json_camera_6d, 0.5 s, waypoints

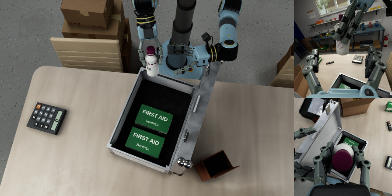R 19 -136 1005, 15 88 46, -98 17 -2, 45. L 92 -143 1025, -98 18 -3, -16 -78 61, 104. Camera 1637, -2 -36 -93
{"right": {"position": [0.019, -0.136, 1.005], "rotation": [0.097, 0.449, -0.888, -0.985, 0.174, -0.020], "gripper": 0.045}, "left": {"position": [0.092, -0.143, 1.025], "rotation": [-0.084, -0.600, -0.796, -0.159, -0.780, 0.605], "gripper": 0.104}}

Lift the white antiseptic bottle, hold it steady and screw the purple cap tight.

{"right": {"position": [0.018, -0.137, 1.005], "rotation": [0.095, 0.448, -0.889, -0.985, 0.174, -0.018], "gripper": 0.041}, "left": {"position": [0.081, -0.140, 1.028], "rotation": [-0.086, -0.600, -0.795, -0.157, -0.780, 0.606], "gripper": 0.080}}
